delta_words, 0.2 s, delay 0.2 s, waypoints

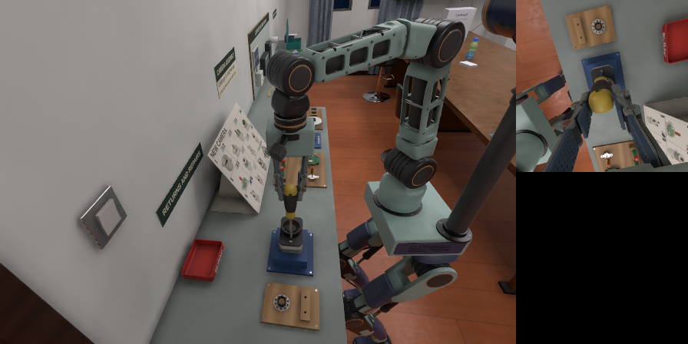R 47 431 472, 1 100 0, -99 1 11, 31. Base. Camera 731, -4 61 79, 100 7 0

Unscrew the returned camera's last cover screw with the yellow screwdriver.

R down 6 cw 12 close 31 B499500500
